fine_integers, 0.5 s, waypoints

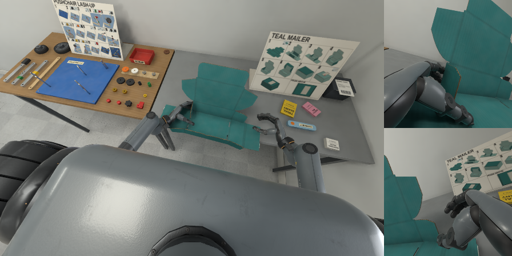R 467 -255 873, 32 84 -44, 94 -24 23, 48, tips 17 14 123, 26 79 125, 6 79 125, -15 79 121. L 473 89 818, 20 -88 -43, -94 -6 -32, 96, tips 34 8 123, 30 -111 119, 6 -103 125, -18 -107 121. Base. Head 12 66. Camera 106 13 1455, 41 9 -91, 21 -98 0
46653,-25459,87331,-17286,-15523,-12909,4835,1653,1424,12326,2648,7912,12463,560,7905,12467,-1544,7885,12100,47311,8932,81760,15039,-17354,12835,9600,3443,758,12335,2966,-11087,11874,560,-10325,12454,-1795,-10659,12097,0,0,0,2104,11455

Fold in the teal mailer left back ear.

54198,-24116,85549,-17394,-10757,-13918,4850,1662,1410,12326,2684,7938,12466,560,7921,12471,-1570,7824,12097,47082,8748,80576,15023,-17835,12971,7841,1806,-648,12667,3013,-11017,11967,560,-9928,12501,-1799,-10400,12139,2,-3,1,2104,11455
